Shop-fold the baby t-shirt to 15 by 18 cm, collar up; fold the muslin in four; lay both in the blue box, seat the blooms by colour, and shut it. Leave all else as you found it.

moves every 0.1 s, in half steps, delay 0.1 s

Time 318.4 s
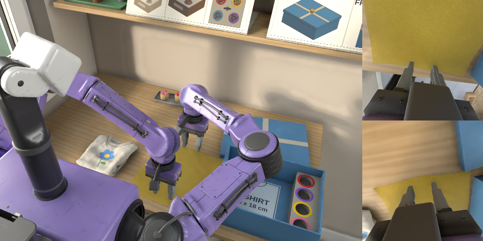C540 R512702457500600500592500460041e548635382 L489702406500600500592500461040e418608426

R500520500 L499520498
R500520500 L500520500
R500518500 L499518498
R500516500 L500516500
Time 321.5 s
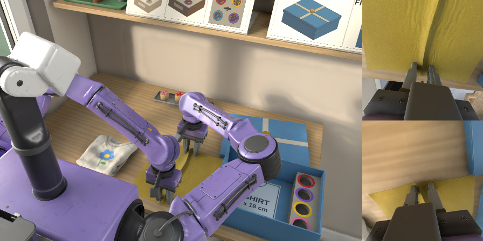C540 R512709457500600500592500461026e548637383 L490709405500600500592500461027e420611427

hold
R500504500500500500495 L500504500500500500495
hold
R500504500500500500496 L500504500500500500495
hold
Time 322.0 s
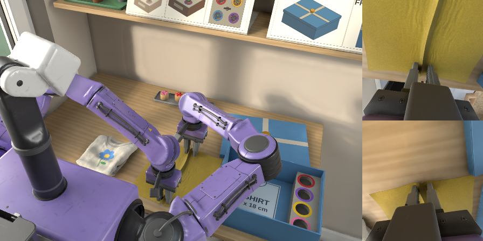C540 R511709457500600501592500461018e548637383 L490709405500600500592500461017e420611427

R500504500498500501495 L500504500500500500496
hold
R501504502498500501496 L500504500500500500496
hold
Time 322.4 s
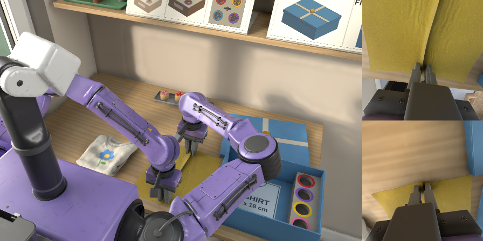C540 R511709457500600500592500461013e548637383 L490709405500600500592500461013e420611427

hold
hold
R502504499499500498495 L500504500500500500495
hold
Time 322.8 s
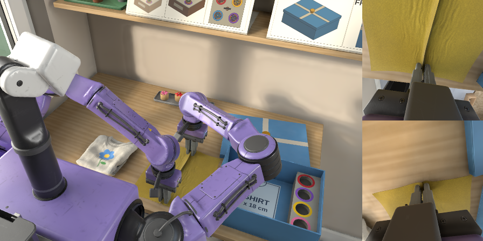C540 R511709457500600500592500461002e548637383 L490709405500600500592500460002e420611427

hold
R503504500500500500500
hold
hold
hold
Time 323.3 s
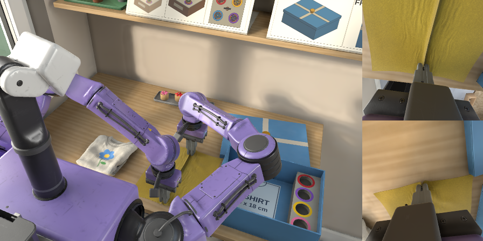C540 R511709457500600500592500461002e548637383 L490709405500600500592500460002e420611427

R500500500 L500500500
R500494500 L500494500
R500486500 L500486500
R500476500e500494497 L500476500
R500468500e500492497 L498468501
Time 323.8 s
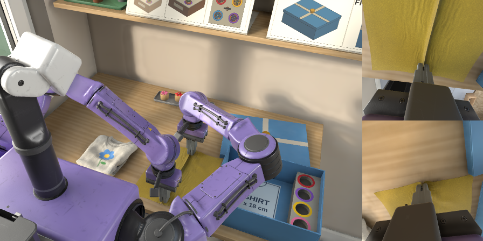C540 R512708457500600500592500461002e548636383 L490708405500600500592500460002e420610426

R500462500e501490494 L498464501
R500460500 L500460500
R502456499499500498500 L502456499
R502450499499500496500 L502450499499500498500
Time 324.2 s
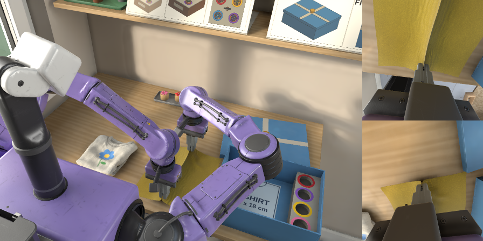C540 R512702457500600500592500461002e548635382 L490702405500600500592500460002e418608426

R503446497498500494500 L503446497497500497500
R504442499498500494500 L503442497498500494500
R504440499497500493500e487472500 L503440497497500493500e472484507
R504442499497500493500 L504442499497500493500
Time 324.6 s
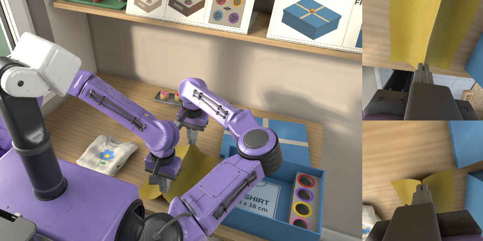C540 R512695457502600499592497461002e547631382 L490695405502600499592498460002e415606425

R504446499495500491500 L503446497497500493500
R504452499495500491500 L504452499495500491500
R503456497495500491500 L503456497495500491500
R505458496497500490500 L506458498496500488500
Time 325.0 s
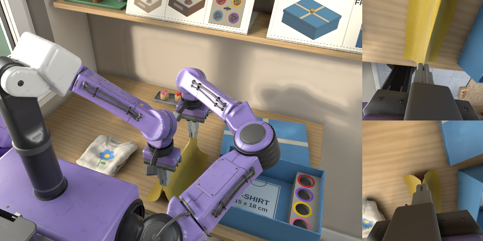C540 R513686456507600497592492461002e544626382 L491686405507600497592492461002e410603427

R505460496496500488500 L505460496496500488500
R506462498496500488500 L506464498496500488500
R504466499496500488500 L503468497495500491500
R504474499495500491500e487486506 L503474497495500491500
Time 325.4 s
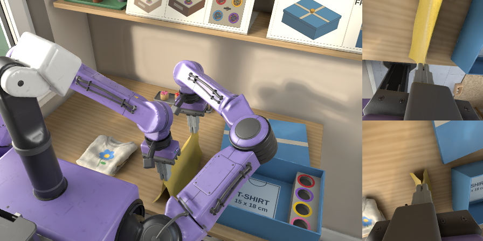C540 R514680456513599495591486461002e541622383 L491680405513599495591486461002e406602427

R502482499497500493500e489492506 L503480497
R502488499
hold
hold
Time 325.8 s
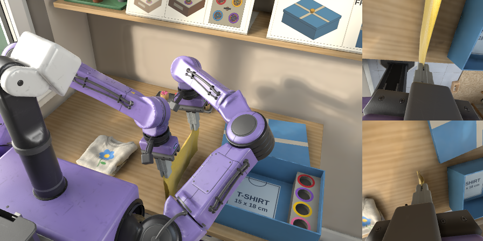C540 R514678456516599493591483461002e540621383 L492678404515599493591483461002e405601428

hold
hold
hold
hold
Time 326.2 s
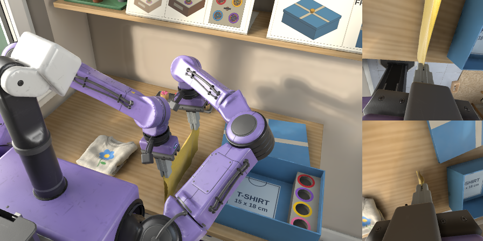C540 R514678456516599493591483461002e540621383 L492678404516599493591483461002e405601428

hold
hold
R478510510497500493500 L478510510497500493500e466506525
R454520519493500485500 L452520521493500485500e433508541
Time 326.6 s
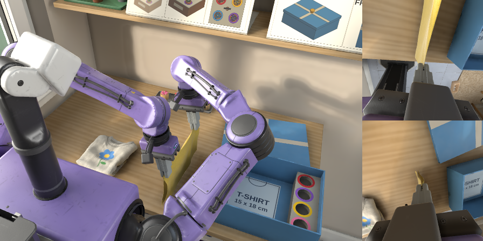C540 R514678456516598493590482461002e540620384 L492678404516598493590483461002e404601428

R431534530491500479500 L431534530491500479500e403514555
R420544534491500476500 L420544534490500475500e393518556
R420554534491500476500 L421554533491500476500e398526552
R426562529492500478500 L427562528491500479500
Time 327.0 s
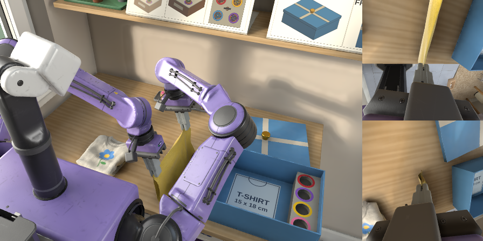C540 R503684461527596488588471462002e528621394 L481684409527596489588471462002e390603436

R435568527494500479500 L433568526492500481500
R438572525495500481500 L438570525491500482500
R445572524495500484500e425544548 L442570521492500483500
R450568520496500485500e432548543 L450568518493500485500
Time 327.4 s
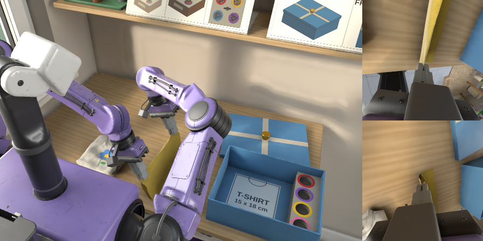C540 R495692464535592485585461463002e518624400 L473693413535592485585462464002e381607441

R457562517496500488500e441548535 L457564514496500488500
R463556515497500490500 L464556513497500493500
R469548512 L470546511497500493500
R475540510498498494500 L475538510
